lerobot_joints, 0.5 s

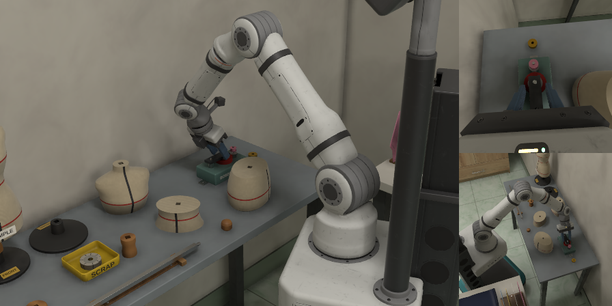R joints 28 40 99 -42 48 -63, 502 -366 75, -22 -45 -86, -91 42 1, 41. Torso joints 371. Base. Camera -137 1316 984, 30 -84 -45, -94 -33 -2
{"j1.pos": 28.3, "j2.pos": 40.1, "j3.pos": 98.9, "j4.pos": -42.5, "j5.pos": 48.2, "j6.pos": -62.6, "grip.pos": 37, "t1.pos": 371.0, "forward.pos": 0.0, "left.pos": 0.0, "turn_left.pos": 0.0}

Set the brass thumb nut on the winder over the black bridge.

{"j1.pos": 28.5, "j2.pos": 37.8, "j3.pos": 98.8, "j4.pos": -40.9, "j5.pos": 49.5, "j6.pos": -65.4, "grip.pos": 38, "t1.pos": 371.1, "forward.pos": 0.0, "left.pos": 0.0, "turn_left.pos": 0.0}
